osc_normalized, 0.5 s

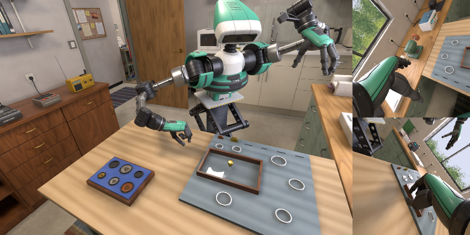R 334 -419 84, 25 29 -92, 13 93 33, 5, tips 15 32 124, 16 61 125, 6 43 74, -10 40 66, -21 39 60. L 493 27 363, 0 0 -100, -100 0 0, 96, tips 15 12 123, 21 -106 124, 4 -106 125, -13 -107 122, -28 -104 102. Base. Camera 905 -671 564, -81 31 -49, 39 92 -8

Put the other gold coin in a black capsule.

[0.079, 0.595, -0.019, -0.246, 0.082, 0.508, 0.89, 0.000, 0.000, 0.000, 0.000, 0.000, 0.000, 0.000, 0.000, 0.000, 0.000, 0.000, 0.000, 0.000, 0.000, 0.000, 0.000, 0.000, 0.000, 0.000, 0.000, 0.000, -1.00, 0.000, 0.000, 0.000, 0.000, 0.000, 0.000, 0.000, 0.000, 0.000, 0.000, 0.000, 0.000, 0.000, 0.000, 0.000, 0.000, 0.000, 0.000]
